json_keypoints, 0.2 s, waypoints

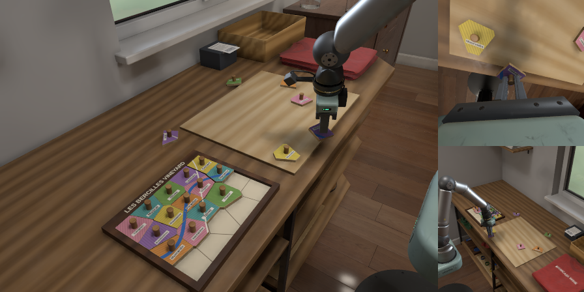R 410 0 78, 2 -22 -98, 40 -89 21, 14. Camera 175 722 555, 51 -62 -60, -79 -61 -4
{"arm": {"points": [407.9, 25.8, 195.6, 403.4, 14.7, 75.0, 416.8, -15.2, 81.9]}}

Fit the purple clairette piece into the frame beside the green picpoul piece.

{"arm": {"points": [429.5, 48.6, 198.4, 419.6, 35.7, 79.1, 422.6, 15.7, 82.7]}}
